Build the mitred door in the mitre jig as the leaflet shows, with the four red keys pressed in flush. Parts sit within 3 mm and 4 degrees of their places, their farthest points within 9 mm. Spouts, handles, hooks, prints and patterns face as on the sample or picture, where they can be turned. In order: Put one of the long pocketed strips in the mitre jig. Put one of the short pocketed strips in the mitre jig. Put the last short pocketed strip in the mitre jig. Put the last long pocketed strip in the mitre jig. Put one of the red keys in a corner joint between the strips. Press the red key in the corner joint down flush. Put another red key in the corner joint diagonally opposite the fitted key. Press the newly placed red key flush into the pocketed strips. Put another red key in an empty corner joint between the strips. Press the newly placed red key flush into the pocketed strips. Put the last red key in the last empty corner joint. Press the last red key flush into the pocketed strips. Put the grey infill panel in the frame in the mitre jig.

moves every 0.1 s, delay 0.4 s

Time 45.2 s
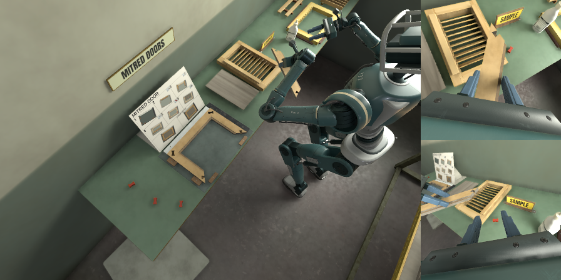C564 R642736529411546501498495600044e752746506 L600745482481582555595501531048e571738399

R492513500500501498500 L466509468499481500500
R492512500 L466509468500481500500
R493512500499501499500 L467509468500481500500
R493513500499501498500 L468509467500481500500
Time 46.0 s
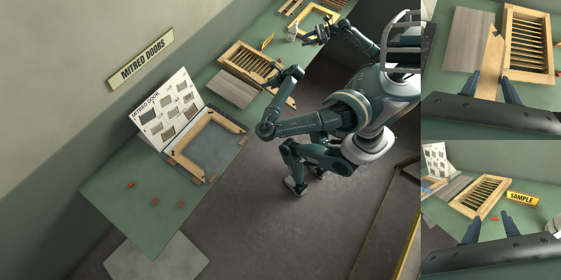C564 R635746529413550502501497600044e747750505 L572753455454581536564501577048e566732370

R493513500499501498500 L468509467500481500500
R492513501499502498500 L468509467500481500500
R492512500 L469509466500481500500
R493512500499501498500 L469509466500480500500
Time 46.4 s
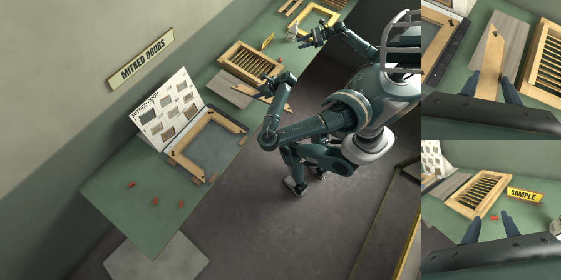C564 R632751529414552503502497600044e744751504 L558757441446581522540502592048e566728358

R493513500 L470509466499481499500
R492512500500501498500 L471509465499481499500
R493513500 L472508462500481500500
R493512500499501499500 L475507460500481500500
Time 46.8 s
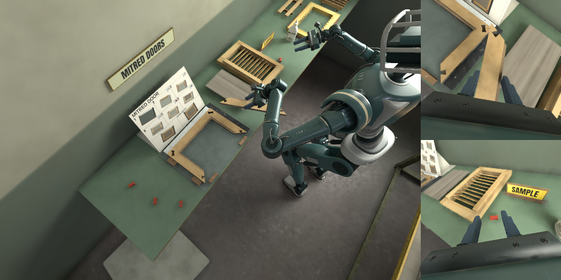C564 R629758529416554504504498600044e741753503 L543761424441581505509501600048e568721348

R493512500499501499500 L478506457500481500500
R493510500499501498500 L481506454500481500500
R494510500 L483506451500481500500
R495509500500501499500 L484505451500481500500
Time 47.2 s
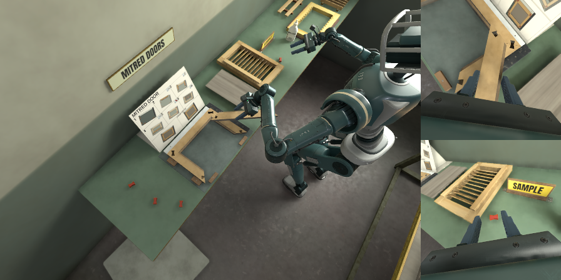C564 R625763529417556505505499600044e738754503 L531765409443581488481501598048e569714341

R495509500500501499500 L485505450499481500500
R496507501 L485505450499481500500
R496506501500501499500 L486505450500481500500
R496505500 L486504452500481500500
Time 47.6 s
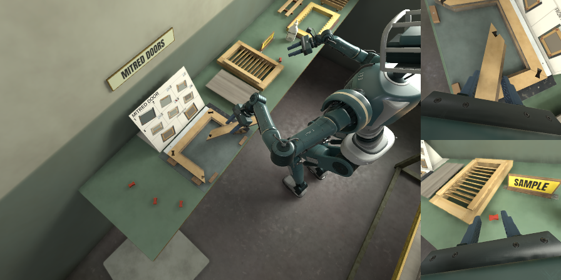C564 R623767529418558505506500600044e735755502 L524767391447581475458500591048e572701335

R497505499 L487504454500483500500
R498504500499500499500 L489504464500486499500
R499503500 L493502475500490500500
R499502501 L497500487
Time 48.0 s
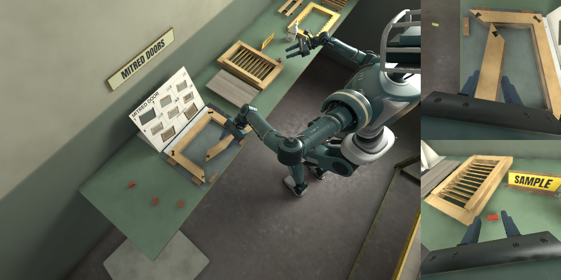C564 R621770529419559506507500600044e733756502 L518769370455581461434500575048e575691333

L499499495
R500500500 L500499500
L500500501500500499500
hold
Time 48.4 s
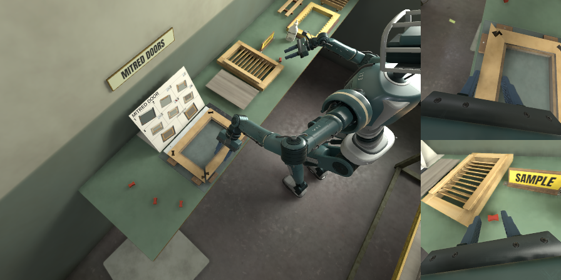C564 R620771529420560505507500600044e732756501 L514770356463581454421500562048e576689332

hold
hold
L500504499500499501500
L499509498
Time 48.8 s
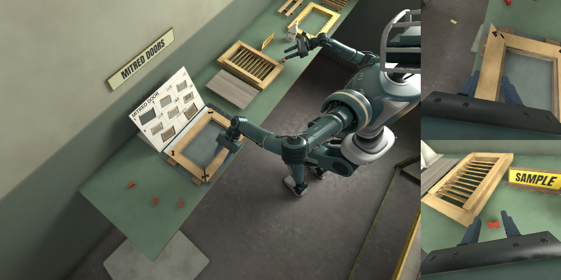C564 R620772529420560505507500600044e732756501 L514770356464581454421500562048e576689332

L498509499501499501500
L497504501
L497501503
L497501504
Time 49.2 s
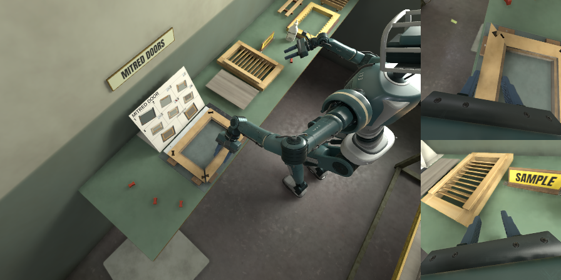C564 R620772529420560505507500600044e732756501 L514772355463581453421500561048e575690332

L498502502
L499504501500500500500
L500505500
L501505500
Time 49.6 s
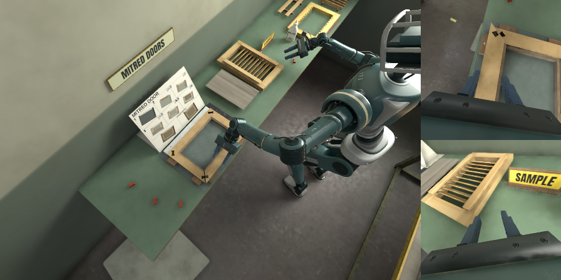C564 R620772529420560505507500600044e732756501 L512774356463581454421499561048e575692333

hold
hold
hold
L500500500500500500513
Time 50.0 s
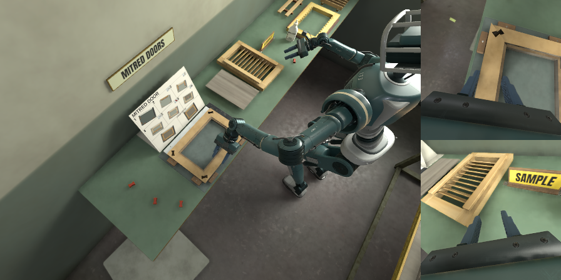C564 R620772529420560505507500600044e732756501 L512776356463581454421499561048e574694333

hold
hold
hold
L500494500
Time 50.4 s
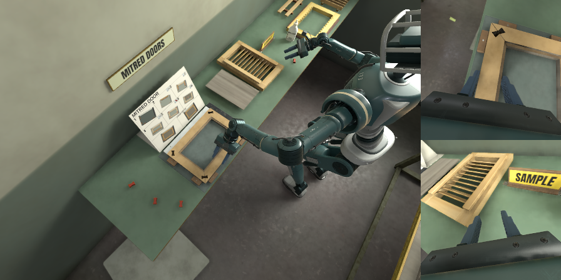C564 R620772529420560506507500600044e732756501 L512776356463581454421499561049e574694333

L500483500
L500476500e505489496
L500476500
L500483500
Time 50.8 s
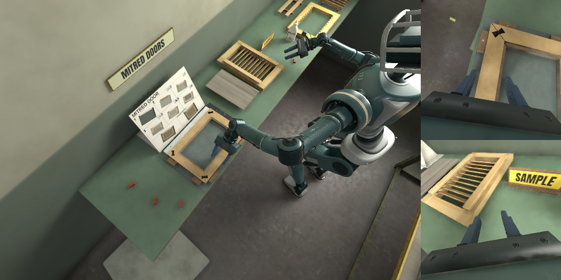C564 R620772529420560506507500600044e732756501 L512776356463581454421499561061e574693333

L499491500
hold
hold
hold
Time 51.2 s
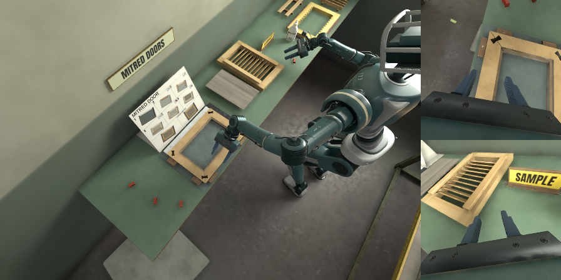C564 R620772529420560505507500600044e732756502 L512767356463581454421499561061e576689331

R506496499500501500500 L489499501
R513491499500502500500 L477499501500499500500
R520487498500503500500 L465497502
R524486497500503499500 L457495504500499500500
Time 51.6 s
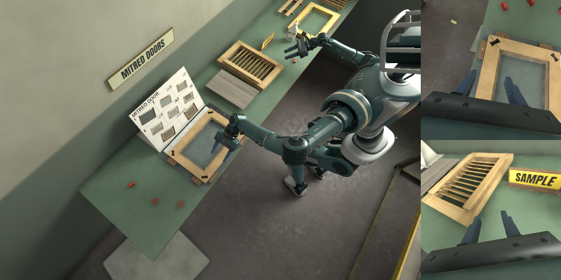C564 R620772529420560505507500600044e732756502 L512766356463581454421499561061e576689331

R529492497500505499500 L454490507
R531501498500507498500 L455485511499499501500
R528509498500507498500 L461478516499500501500
R523513499500505499500 L467475519
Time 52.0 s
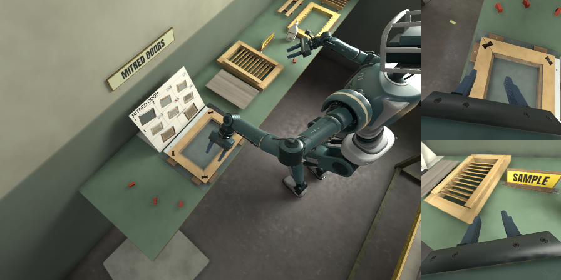C564 R626767529420560508510500599044e739755502 L501764357464581454420499560061e572701335

R518513499500504500500 L476476516
R513509500500503500500 L485482513499502501500
R506505500 L492490507
L497496502
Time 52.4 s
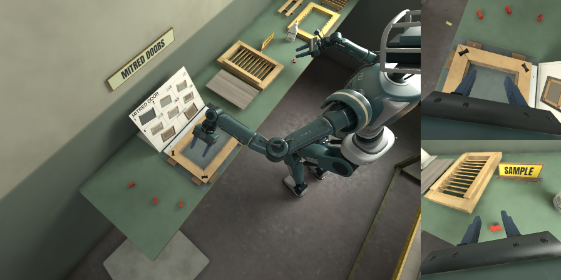C564 R638768527423561515519500598044e751755498 L484758361466581453419500559061e566718350

hold
hold
R493504500
R487509501
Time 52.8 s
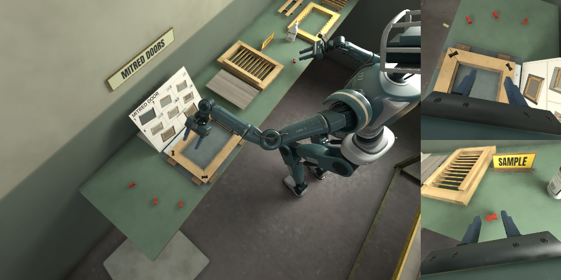C564 R643771527423561518522500597044e754756496 L479752366465581453420500560061e564718357

R485512502499501500500
R487513502
R492513501 L500500500
R497512500
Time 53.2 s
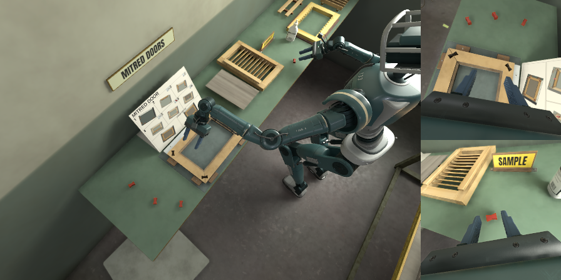C564 R641773527423561518522500597044e752757496 L479752366464581453420500560061e564718357

R500508499
hold
hold
R500500501500500500460
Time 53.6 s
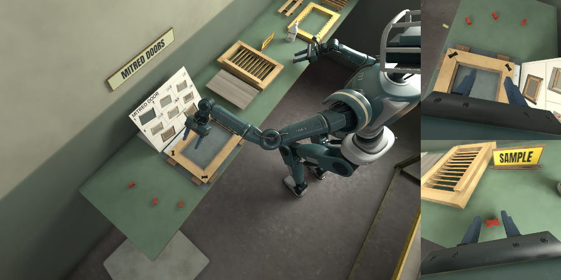C564 R637779528423562518523500597044e748759495 L479752366464581453420500560061e564718357

R500500501500500500460
R500500500500500500460
hold
hold
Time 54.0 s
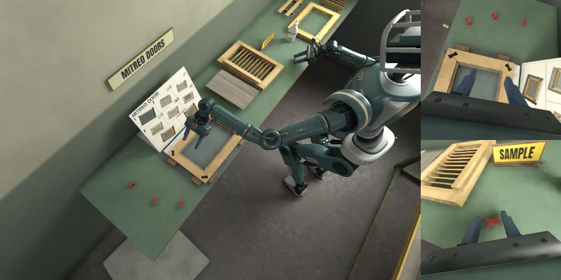C564 R637779528423562518523500597044e748759495 L479752366464581453420500560061e564718357

hold
R500498500
R500487500
R500476500
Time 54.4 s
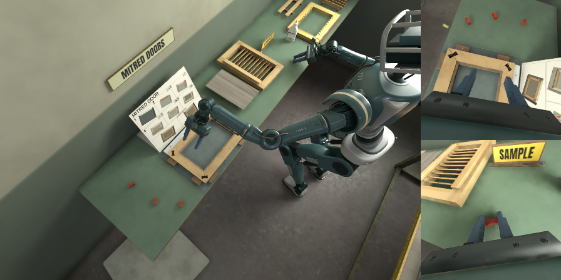C564 R637779528423562518523500597027e748759495 L479752366464581453420500560061e564718357

R500473500
R500477500
R500486500
R500495500
hold
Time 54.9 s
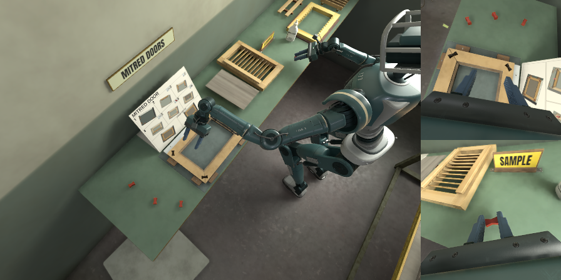C564 R637772528423562518523500597027e748758497 L479752366464581453420500560061e564718357

hold
hold
R509492500500498500500
R518484501500496500500
R521482503501496500500
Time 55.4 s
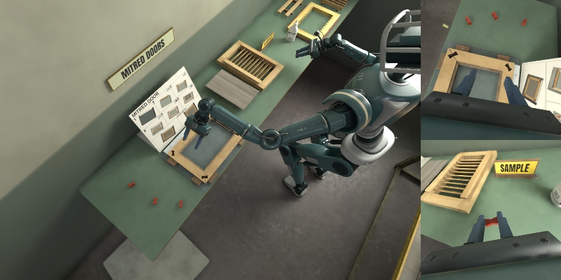C564 R637768528423562518523500597027e747757498 L479752366464581453420500560061e564718357

R518486504
R511492503
R504497502500500501500
R500500500
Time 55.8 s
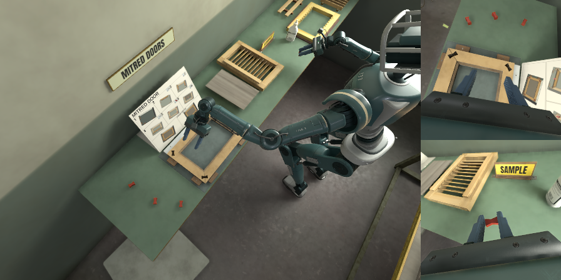C564 R643762529423561515519500598027e753753500 L479752366464581453420500560061e564718357

hold
hold
B502503504
B506508511
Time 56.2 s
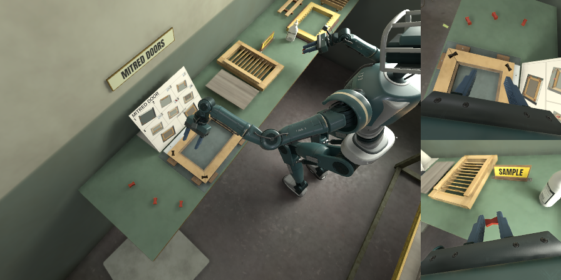C564 R645761529422561515519500598027e756751500 L479752366464581453420500560061e564718357

B510514519
B514519526
B518524533
B521528540
B523532545
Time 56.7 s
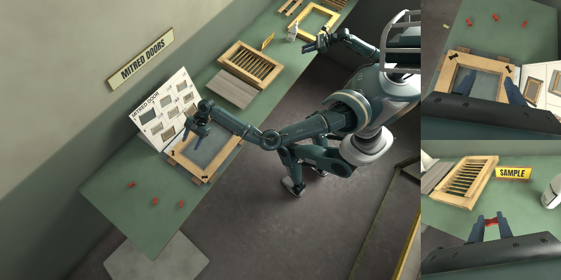C564 R640761528422561513517500599027e749751502 L477752361465581453419500559061e562718353

B525535549
B527537551
B527538553
B527539554
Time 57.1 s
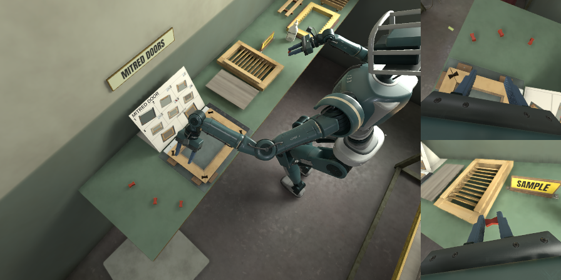C564 R614761522421561505507500600027e723751508 L469752339470581449413500550061e554718339

B527539553
B526537551
B525534548
B523531544
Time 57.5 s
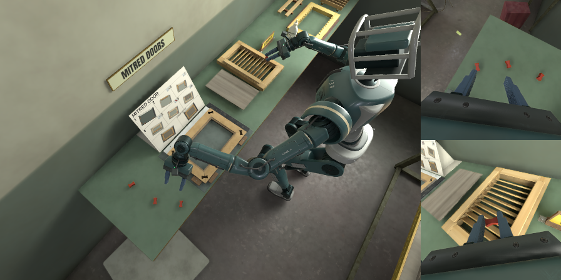C564 R577761509421561493491500600027e687751511 L462752306479581445407500536061e545718317

B520527538
B517523532
B513518525
B509513518
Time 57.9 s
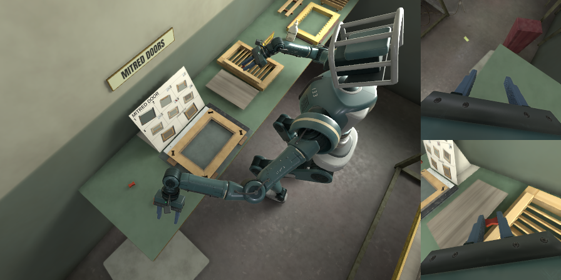C564 R544761490423561482477500597027e653751508 L460752272487581443402500522061e541718297

B505507510
hold
hold
hold
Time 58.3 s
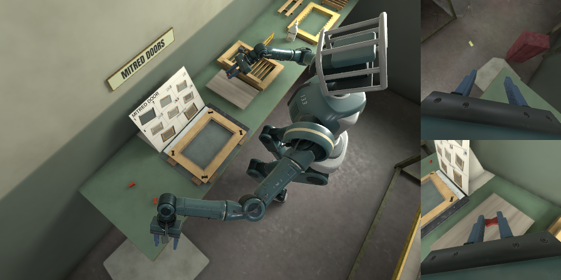C564 R525761476425561475468500595027e635751505 L461753252492581442401500513061e539718285

hold
hold
L505500499500504500483
L511501498499509501500
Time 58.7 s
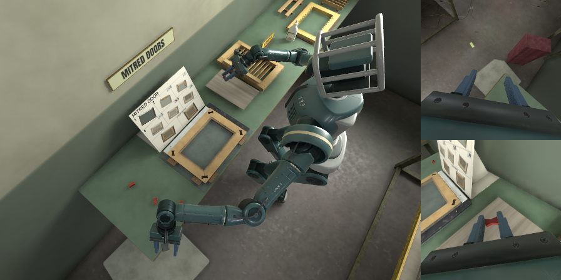C564 R523761475425561474467500594027e634751505 L461752250493581442401500512061e539718284

L517501497498514501500
L519501498498517501500
L521501499499518500500
L521501500499519500500
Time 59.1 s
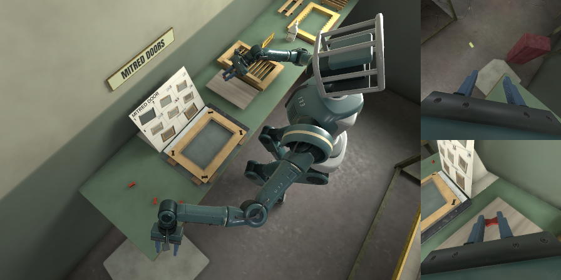C564 R523761475425561474467500594027e634751505 L464752249487580441402499521044e544717280

L522501500499519500500
L522500500499519501500e528448497
L517499504499518501500
L511498511498518502500
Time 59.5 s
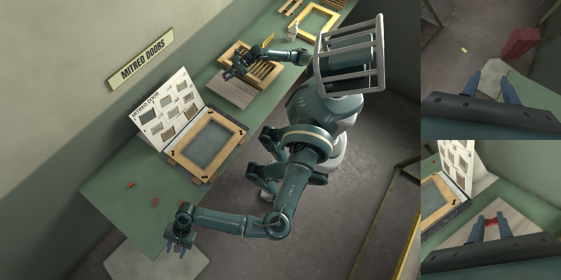C564 R523761475425561474467500594027e634751505 L471752249472578444410499543044e559697269

L498497524497518502500
L484495536497516503500
L473494544498512503500
L468494545498508503500
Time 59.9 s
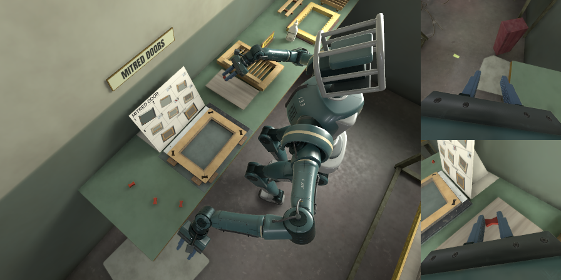C564 R523761475425561474467500594027e634751504 L478752251457576451425500566044e569680269

L465493545498507503500
L465493545498506504500
L466493546497507504500
L469496546497509504500
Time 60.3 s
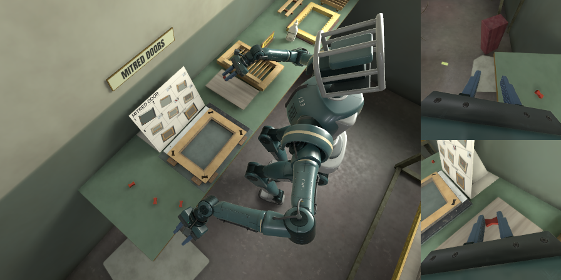C564 R523761475425561474467500595027e634751505 L469750268445572457438500579044e565685269

L480504543498513504500
L493512536498516504500
L508520525499518504500
L520526515500519503500
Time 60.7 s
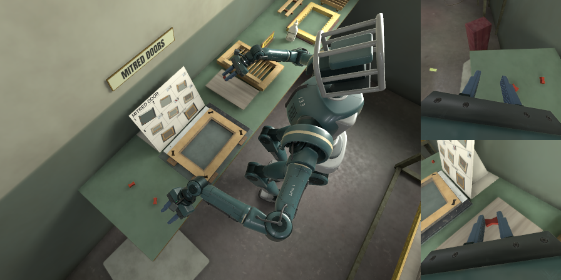C564 R523761475425561474467500595027e634751504 L455748287438568461447501585044e554708272

L527527509500519503500
L528526508500518502500
L522520506500513501500
L514513503500508500500
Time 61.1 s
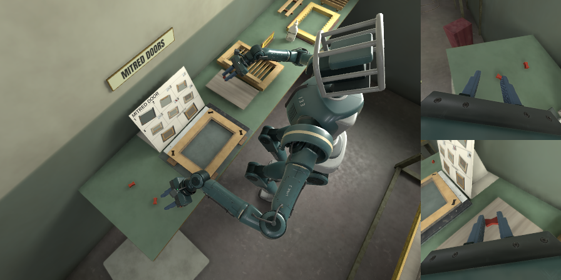C564 R523761475425561474467500594027e634751504 L456755299426563476470501595044e556703270

L509509502500506500500
L508508502500506500500
L508507501500505500500e505501498
L508507502500505501500e511510494
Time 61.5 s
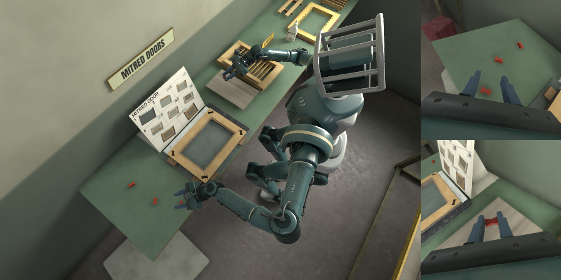C564 R523761475425561474467500594027e634751504 L465763301422562491490501599044e560691269

L507506503500505501500e514516492
L506505504500505501500e511516494
L505505503499505500500e511514494
L505505502499505500500e512514494
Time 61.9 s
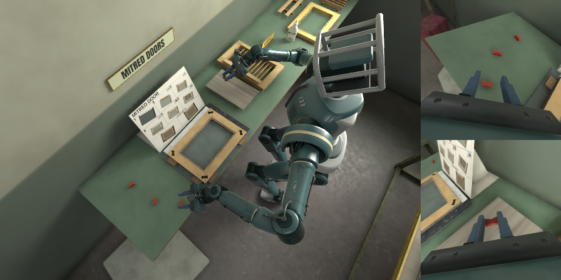C564 R523761475425561474467500594027e634751505 L468767302421561497497501600044e563692268

L504504502500504501500e509512496
L503503502e506507497
hold
L500500500
